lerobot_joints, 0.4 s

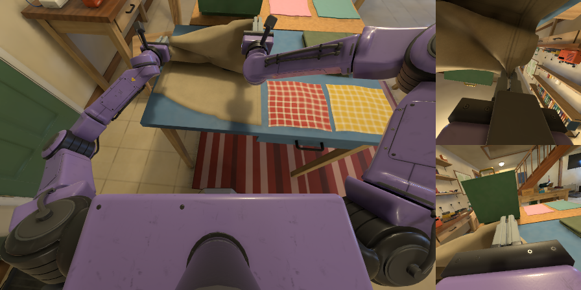R joints 124 23 43 100 -16 82 105, 704 -137 992, 99 -9 10, -9 -100 0, 4. L joints 56 43 126 91 -161 -45 -109, 750 222 907, 98 -9 -17, 9 100 0, 10. Torso joints 591. Base. Head 0 66. Camera 110 0 1283, 41 0 -91, 0 -100 0
{"right_j1.pos": 123.6, "right_j2.pos": 22.9, "right_j3.pos": 43.0, "right_j4.pos": 100.1, "right_j5.pos": -15.7, "right_j6.pos": 81.7, "right_j7.pos": 105.4, "right_grip.pos": 4, "left_j1.pos": 56.2, "left_j2.pos": 42.9, "left_j3.pos": 125.6, "left_j4.pos": 91.3, "left_j5.pos": -161.5, "left_j6.pos": -45.2, "left_j7.pos": -109.4, "left_grip.pos": 11, "t1.pos": 590.9, "forward.pos": 0.0, "left.pos": 0.0, "turn_left.pos": 0.0, "pan.pos": -0.1, "tilt.pos": 66.1}

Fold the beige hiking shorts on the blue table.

{"right_j1.pos": 123.9, "right_j2.pos": 21.5, "right_j3.pos": 38.7, "right_j4.pos": 110.4, "right_j5.pos": -22.4, "right_j6.pos": 95.1, "right_j7.pos": 105.9, "right_grip.pos": 2, "left_j1.pos": 41.5, "left_j2.pos": 39.6, "left_j3.pos": 140.2, "left_j4.pos": 97.3, "left_j5.pos": -164.3, "left_j6.pos": -46.8, "left_j7.pos": -117.6, "left_grip.pos": 5, "t1.pos": 591.0, "forward.pos": 0.1, "left.pos": 0.0, "turn_left.pos": 0.0, "pan.pos": -0.1, "tilt.pos": 66.0}
